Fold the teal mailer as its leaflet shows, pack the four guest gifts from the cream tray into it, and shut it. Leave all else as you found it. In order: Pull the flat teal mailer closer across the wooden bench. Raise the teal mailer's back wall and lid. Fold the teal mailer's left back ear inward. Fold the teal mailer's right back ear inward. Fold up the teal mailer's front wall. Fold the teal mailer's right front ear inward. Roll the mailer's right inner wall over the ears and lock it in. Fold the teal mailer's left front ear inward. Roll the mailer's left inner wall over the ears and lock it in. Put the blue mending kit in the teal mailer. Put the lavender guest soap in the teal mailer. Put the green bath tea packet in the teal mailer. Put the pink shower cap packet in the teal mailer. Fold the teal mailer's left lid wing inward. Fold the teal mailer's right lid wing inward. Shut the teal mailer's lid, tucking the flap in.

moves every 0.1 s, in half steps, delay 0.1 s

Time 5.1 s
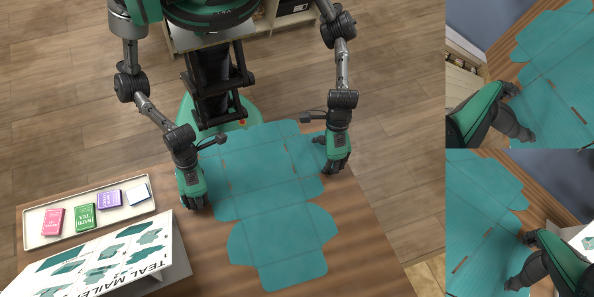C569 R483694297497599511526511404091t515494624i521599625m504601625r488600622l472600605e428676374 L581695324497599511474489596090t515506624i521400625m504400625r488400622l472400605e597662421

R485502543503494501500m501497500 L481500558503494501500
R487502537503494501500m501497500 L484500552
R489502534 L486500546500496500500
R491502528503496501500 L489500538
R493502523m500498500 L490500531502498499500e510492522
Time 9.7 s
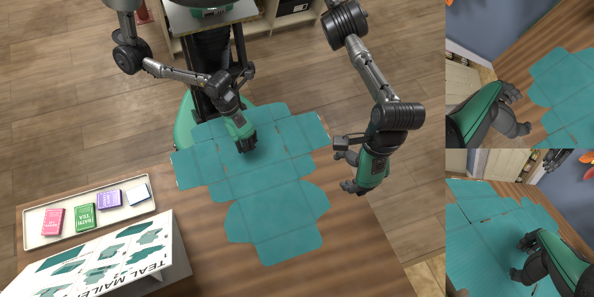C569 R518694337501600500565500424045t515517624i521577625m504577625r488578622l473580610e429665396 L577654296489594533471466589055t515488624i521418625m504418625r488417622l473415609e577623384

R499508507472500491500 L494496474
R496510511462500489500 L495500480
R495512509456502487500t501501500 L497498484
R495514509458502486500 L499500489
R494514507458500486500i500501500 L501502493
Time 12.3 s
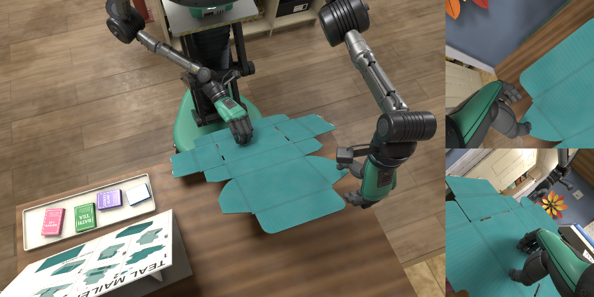C569 R517695340520578441559442443045t515516624i521576625m504577625r488578622l473580610e421662426 L575649291489594532471467590055t515488624i521418625m504418625r488417622l473415609e573615379

L490552536e525552535
L490540531e523538531
R501510488505502502500 L495524518500500500500
R503510488515502504500 L499518503497500499500
R503508483528502509500t505503500 L503526488495500498500
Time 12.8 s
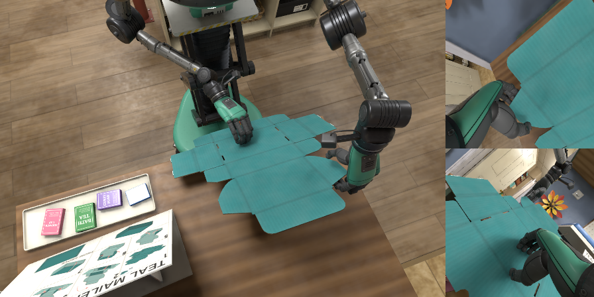C569 R517695340520579442559443442045t515517624i521577625m504577625r488578622l473580610e421662425 L573656299490594531470467590055t515488624i521418625m504418625r488417622l473415609e579626387

R503508483541500512500 L505540482492500497500
R503510483549500515500 L506548484489500496500
R504510485552500516500 L504548489488500497500
R505512487552500517500m499499501e529508420 L502548495488500497500i500502500
R505512487552498517500 L501544497490500498500
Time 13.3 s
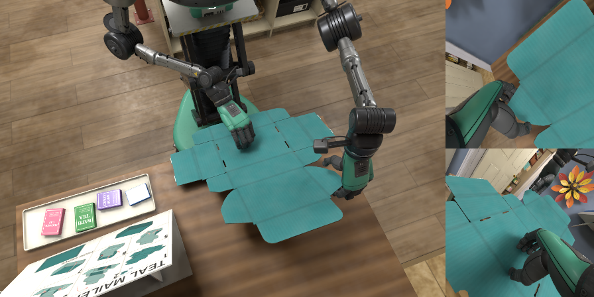C569 R517695338511595470563470428044t517517624i521576625m504577625r488578622l473580610e421664408 L574665296492597524469475592056t515488624i521416625m504418625r488417622l473415609e579631389

R504512489549500519500t501502500i500502501 L500526500
R504510494541500521500t500501500m500500501 L496506506497500499500i500504500
R502510499527500516500t498499500i501503501m500501501 L491480522497500499500
R499510503514500511500t497498500 L486460544496500500500i501503500
R498512505507500506500t497498500m500502501 L477440577493500499500i501503500e545522554
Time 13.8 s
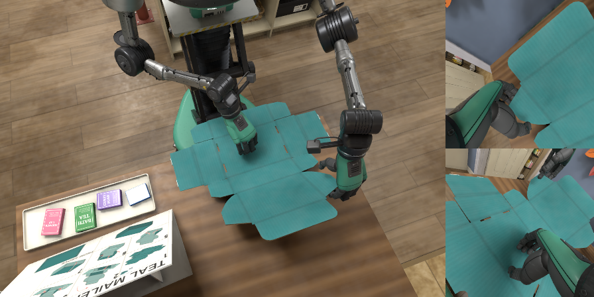C569 R518695336497600504565505424041t518519624i520575625m504575625r488578622l473580610e432665394 L573669297494598519469480593055t515488624i521417625m504418625r488417622l473415609e580635393

Ri501504501 L467434608489500496500i501504500e555528574
L458448632481502493500e555538598
Rt499499500i501504500 L457468635474502492500e546542611
Rm500502500 L467486604477500493500e532530591
L482496555488500497500
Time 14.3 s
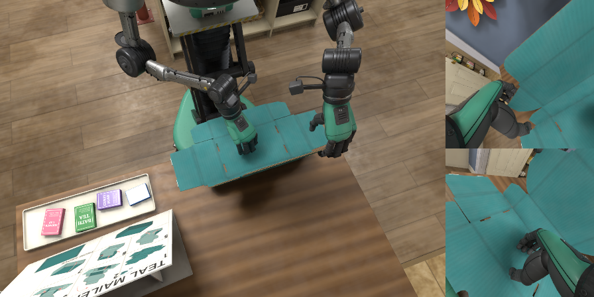C569 R518695337496600505564506424044t516517624i521576626m504576625r488578622l473580610e432665393 L565656323499600504468495595055t515488624i522418625m504418625r488417622l473415609e591643414

L507510472508500503500
Ri501504501 L530520404525500506500i499503500
Rm500502501 L542530368530500508500
L541540366524502509500i499501500
Rm500503501 L536560379514500507500
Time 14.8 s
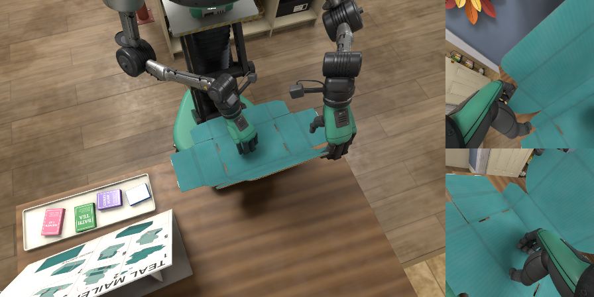C569 R518695337496600506565507424044t515517624i521576625m504576625r488578622l473580610e432665393 L567659315497599511468488594054t515488624i521420625m504418625r488417622l473416610e589641407

Ri500506501 L533576396508500503500
L527586417504500500500i500499500
L522584434502500499500i501498500
Ri500506501m500503501 L516576450502500499500
L513564463503500501500
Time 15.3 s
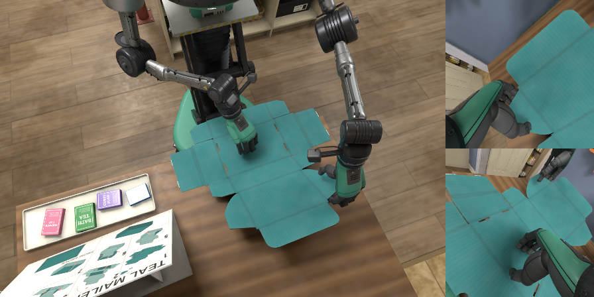C569 R518695337496600506565507424045t515517624i521576625m504576625r488578622l473580610e432665393 L575677292493597521469478593054t515488624i521420625m504418625r488417622l473416610e577632389

L509540478i500499500
hold
Ri500507501m500503501
hold
hold
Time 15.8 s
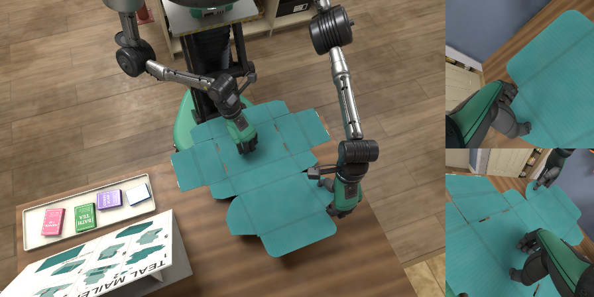C569 R518695337496600506565507424045t515517624i521576625m504577625r488578622l473580610e432665393 L576685288492597523470476592055t515488624i521418625m504418625r488417622l473416610e571628384

Rm500503501 L501502497
R498508501
R498486501i500507500
R496464497t500498500i500509500m500505501r500502500l500502500
R488460488502502499500t500492500i500509499m500508500r500508500l500507500
R466474479502508495500t500488500i500508499m500510499r500512500l500511499
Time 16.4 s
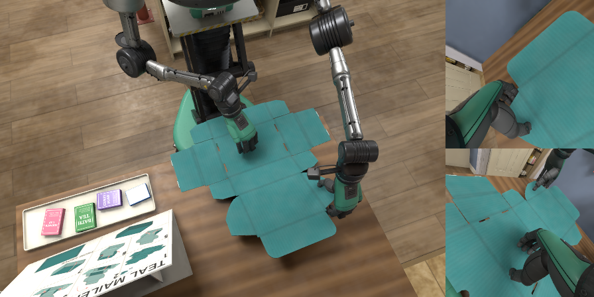C569 R518692337495600506565508424050t515516624i521583626m504580626r488578622l473580610e433665392 L577685287492597522470476592055t515488624i521418625m504418625r488417622l473416610e571628384

R428492459501518488500i500504500
R394498439503524483500
R368500421503530479500m500501500
R361500415502534477500
R368500421501532478500
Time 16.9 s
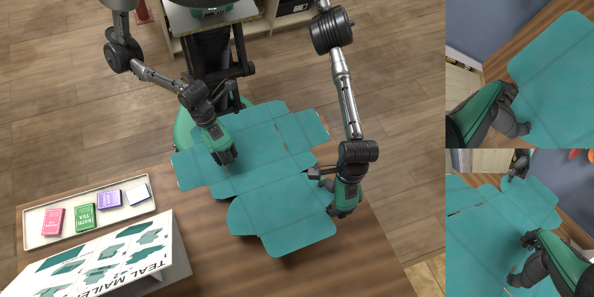C569 R499689325508599508553503415070t515505624i521589626m504590625r488589622l473591608e421663395 L577685288492597522470476592055t515488624i521418625m504418625r488417622l473416610e571628384

R387502434501526479500
R427506457500518487500
R463516478499510494500
R489532494
R497542499
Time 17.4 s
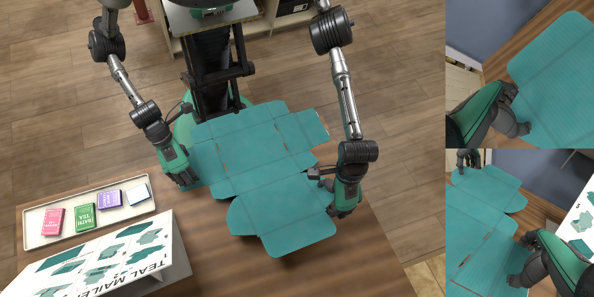C569 R476690311524597506535497406070t515504624i521589626m504590626r488590622l473591608e410660400 L577685288492597522470476592055t515488624i521418625m504418625r488417622l473416610e571628384

R501540502
R501530502
R500526504503500501500
Rr499502500
hold
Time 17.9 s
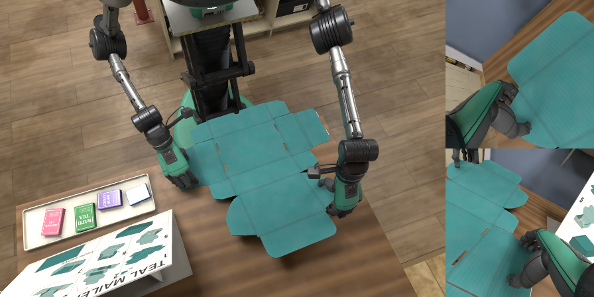C569 R476695310524597504535496406069t515505624i521589626m504589625r488589621l473591609e410660401 L577685288492597522470477592055t515488624i521418625m504418625r488417622l473416610e571628384

hold
Rr499503501
Rm499502501 L500490504500498500500
L500472520500496500500
L499452536499494498500
